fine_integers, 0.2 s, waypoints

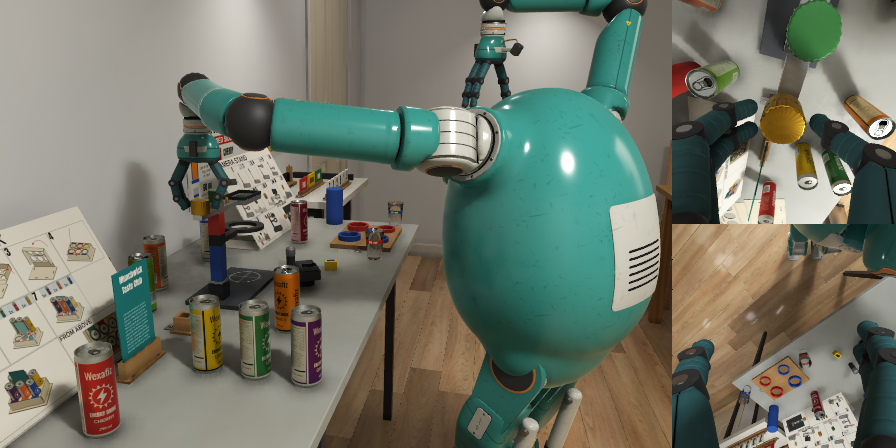R 243 -183 461, 0 0 -100, 0 100 0, 126, tips 0 -75 146, 12 74 147, -12 74 147. L 509 456 257, -1 3 -100, -69 -73 -1, 47, tips 0 32 145, 12 -32 147, -12 -32 147. Base. Camera -602 1010 523, 74 -62 -25, -64 -77 0
24298,-18302,46148,9,31383,-45,12610,0,-7489,14558,1151,7363,14674,-1152,7363,14674,50862,45647,25673,-28993,11555,298,4740,0,3240,14501,1151,-3185,14670,-1152,-3235,14676,0,0,0

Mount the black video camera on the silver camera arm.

24297,-18302,46150,9,31382,-43,12610,0,-7487,14559,1151,7360,14675,-1152,7360,14675,50851,45652,25657,-28993,11552,304,4812,0,3261,14501,1151,-3228,14665,-1152,-3254,14669,0,-4,-3
